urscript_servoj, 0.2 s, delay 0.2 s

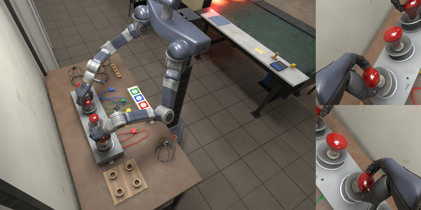R joints 16 55 -67 81 32 -71 32, 575 2 142, 0 0 -100, 93 37 0, 51, tips 13 14 124, 24 80 125, 6 80 125, -10 41 58, -21 41 52. L joints 43 43 -36 79 45 -82 -32, 575 291 140, 0 1 -100, -86 51 1, 51, tips 16 -13 124, 23 -79 125, 6 -79 125, -10 -41 58, -21 -40 53. Torso joints 627. Base. Camera 610 877 1117, -34 -52 -78, -88 48 6
servoj([0.2824, 0.9632, -1.1638, 1.4099, 0.5575, -1.2386, 0.5533]) # right
rq_move(120) # right
set_thumb([0.013, 0.014, 0.124]) # right
set_index([0.024, 0.080, 0.125]) # right
set_middle([0.006, 0.080, 0.125]) # right
set_ring([-0.010, 0.041, 0.058]) # right
set_little([-0.021, 0.041, 0.052]) # right
servoj([0.7422, 0.7425, -0.6205, 1.3717, 0.7876, -1.4302, -0.5572]) # left
rq_move(119) # left
set_thumb([0.016, -0.013, 0.124]) # left
set_index([0.023, -0.079, 0.125]) # left
set_middle([0.006, -0.079, 0.125]) # left
set_ring([-0.010, -0.041, 0.058]) # left
set_little([-0.021, -0.040, 0.053]) # left
set_torso([0.627])
set_base([0.000, 0.000, 0.0000])

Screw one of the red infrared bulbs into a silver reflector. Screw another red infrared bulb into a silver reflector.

servoj([-0.0166, 0.9898, -1.0604, 1.2463, 0.2027, -1.6735, 1.3530]) # right
rq_move(165) # right
set_thumb([0.019, 0.031, 0.122]) # right
set_index([0.023, 0.069, 0.124]) # right
set_middle([0.006, 0.070, 0.123]) # right
set_ring([-0.011, 0.042, 0.057]) # right
servoj([0.6406, 1.0184, -0.6282, 0.8684, 1.1851, -1.6789, -1.4035]) # left
rq_move(158) # left
set_thumb([0.016, -0.030, 0.122]) # left
set_index([0.022, -0.070, 0.124]) # left
set_middle([0.006, -0.070, 0.123]) # left
set_ring([-0.010, -0.041, 0.057]) # left
set_little([-0.021, -0.041, 0.051]) # left
set_base([0.000, 0.000, 0.0001])
